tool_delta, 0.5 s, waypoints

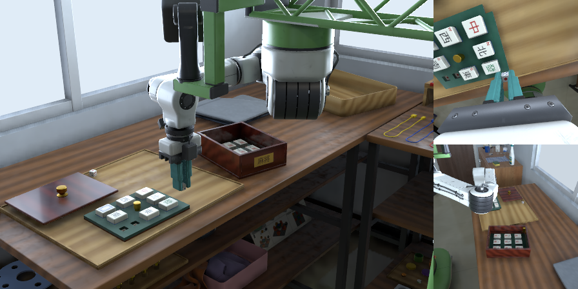R -92 598 1223, 0 100 0, 74 0 67, 15. Base. Camera 675, 0 38 93, 100 1 0

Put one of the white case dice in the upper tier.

R500340490501500490492 B500500500
